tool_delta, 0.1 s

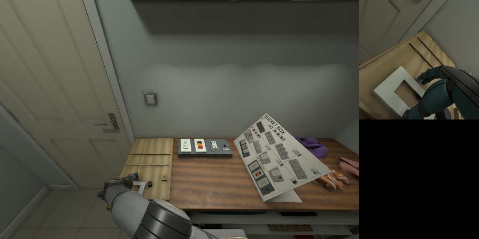R -246 648 320, 1 100 -1, 7 1 100, 78, tips 13 -6 105, 21 84 105, 6 85 105. Base. Camera 677, 0 57 82, 100 0 0

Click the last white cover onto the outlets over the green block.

R500504504500500500500t500500500i500499500m500500500 B500500500
